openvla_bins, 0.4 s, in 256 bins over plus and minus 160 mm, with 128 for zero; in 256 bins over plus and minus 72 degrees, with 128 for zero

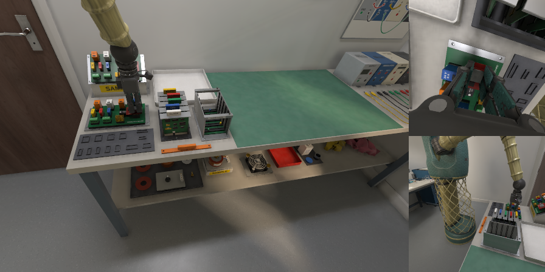R -289 -125 813, -9 70 71, 23 70 -67, 23. Base. Camera 580, 9 -70 -71

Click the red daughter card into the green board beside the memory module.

128 126 125 128 128 128 75 128 128 128
